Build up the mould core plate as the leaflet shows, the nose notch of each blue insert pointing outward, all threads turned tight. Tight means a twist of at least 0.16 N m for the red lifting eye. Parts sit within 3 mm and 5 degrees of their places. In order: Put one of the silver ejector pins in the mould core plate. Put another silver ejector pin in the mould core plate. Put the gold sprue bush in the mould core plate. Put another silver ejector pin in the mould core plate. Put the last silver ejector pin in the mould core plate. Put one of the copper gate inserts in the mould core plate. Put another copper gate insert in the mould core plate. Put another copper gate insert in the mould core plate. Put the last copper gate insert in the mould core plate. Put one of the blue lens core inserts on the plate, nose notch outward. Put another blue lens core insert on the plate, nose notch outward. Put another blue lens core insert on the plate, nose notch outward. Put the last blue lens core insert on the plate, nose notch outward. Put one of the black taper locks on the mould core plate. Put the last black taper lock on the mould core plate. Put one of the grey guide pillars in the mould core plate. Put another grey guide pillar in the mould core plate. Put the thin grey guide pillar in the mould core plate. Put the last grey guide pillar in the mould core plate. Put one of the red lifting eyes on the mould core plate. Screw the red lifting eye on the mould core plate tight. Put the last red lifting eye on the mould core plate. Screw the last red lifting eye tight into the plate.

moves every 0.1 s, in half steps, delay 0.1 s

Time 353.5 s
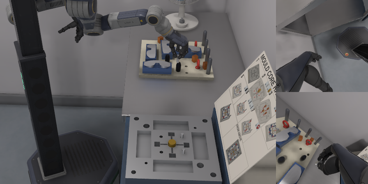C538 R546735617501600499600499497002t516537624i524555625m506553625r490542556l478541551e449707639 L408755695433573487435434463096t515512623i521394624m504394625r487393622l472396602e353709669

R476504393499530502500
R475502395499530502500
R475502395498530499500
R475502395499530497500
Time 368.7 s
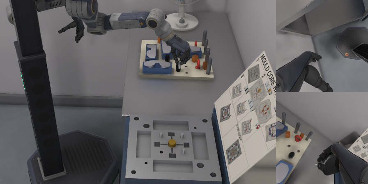C538 R546735604501600499599499485002t515536624i524551625m506555625r490543556l478542551e454707639 L408755695433573487435434463096t515512623i521394624m504394625r487393622l472396602e353709669

R475498395498524499500
R476500393498524499500e536504484
R476500393500526500500
R477498396500524500500
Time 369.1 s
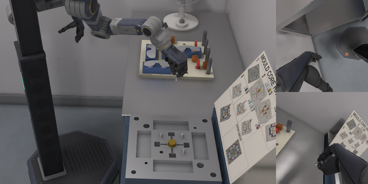C538 R542734581501600498594498466002t515536624i524551625m506555625r490543556l478542551e460709635 L408755695433573487435434463096t515512623i521394624m504394625r487393622l472396602e353709669

R475498395498524499500
R475498395498526499500
R475500395500526500500
R476500398500524500500e559498459
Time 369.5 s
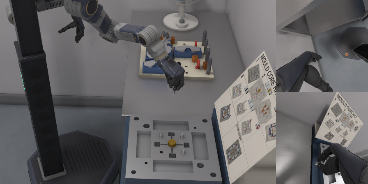C538 R537734558501600498586498449002t515536624i524551625m506555625r490543556l478542551e472710629 L408755695433573487435434463096t515512623i521394624m504394625r487393622l472396602e353709669

R475498397499524497500e558496457
R475498395499524497500e559496450
R475498395498524499500e557494443
R475500397498526499500e552490439
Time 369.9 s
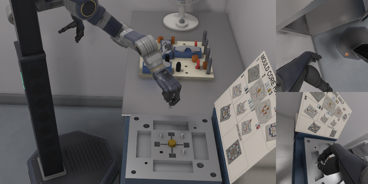C538 R532734534501600498575498434002t515536624i524551625m506555625r490543556l478542551e485710618 L408755695433573487435434463096t515512623i521394624m504394625r487393622l472396602e353709669

R475502397499526497500e550488436
R476508400499524497500
R477518402498524499500
R477528411498522499500
